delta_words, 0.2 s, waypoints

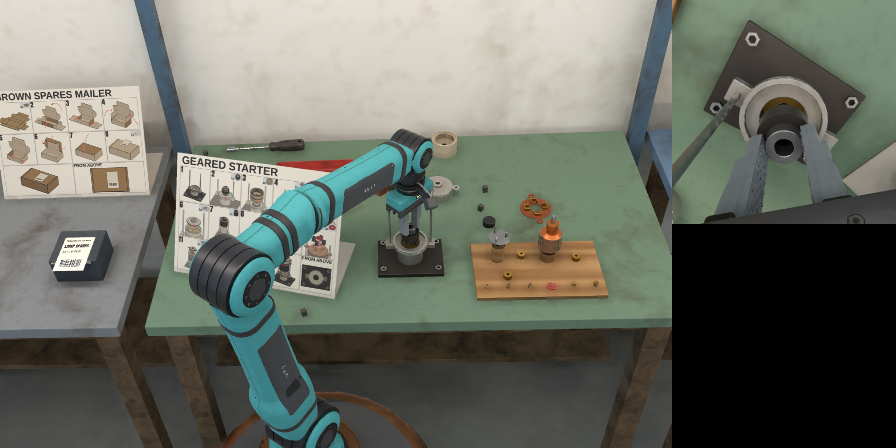R 88 1275 1346, 0 100 0, -73 0 -68, 27. Base. Camera 1391, -5 68 73, 100 7 0

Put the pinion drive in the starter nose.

R down 6 tipaway 0 close 27
